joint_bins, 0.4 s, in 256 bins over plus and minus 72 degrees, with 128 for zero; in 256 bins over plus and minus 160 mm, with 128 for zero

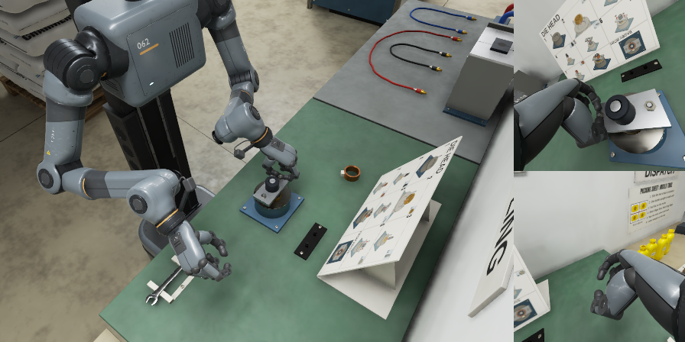R joints -7 32 -8 124 8 -57 87, 571 -282 183, 51 50 -70, 71 -70 1, 9, tips 17 28 108, 26 64 109, 6 44 75, -13 40 66. L joints 12 13 -50 110 -20 -101 75, 475 50 91, 0 1 -100, -89 -45 -1, 3, tips 18 -31 106, 25 -58 107, 6 -44 72, -13 -41 64. Torso joints 727. Base. Camera 871 -518 918, -43 49 -76, 78 63 -3

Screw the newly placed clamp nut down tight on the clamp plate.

128 128 128 128 128 128 128 23 128 128 128 128 128 128 128 128 128 128 128 128 131 115 131 115 120 111 150 19 127 132 130 128 124 130 128 128 132 128 128 131 128 128 128 128
